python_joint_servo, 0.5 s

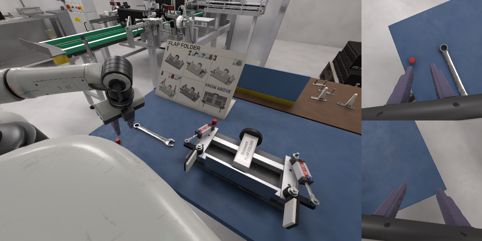R joints 89 80 -78 127 -101 85 63, 436 -349 144, 38 -3 -92, -28 -96 -8, 70. L joints 97 106 -95 141 -109 104 123, 240 488 92, -1 37 -93, 100 2 0, 40. Torso joints 357. Base. Camera 126 61 482, 50 54 -67, 73 -68 0
right.servo_j([1.546, 1.404, -1.354, 2.212, -1.763, 1.478, 1.105])
right.gripper.move(0.070)
left.servo_j([1.686, 1.853, -1.664, 2.453, -1.896, 1.824, 2.143])
left.gripper.move(0.040)
torso.move(0.357)
base.move(0.000, 0.000, 0.000)

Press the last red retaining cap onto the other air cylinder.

right.servo_j([1.545, 1.404, -1.353, 2.213, -1.764, 1.478, 1.106])
left.servo_j([1.625, 1.893, -1.711, 2.448, -1.971, 1.824, 2.292])
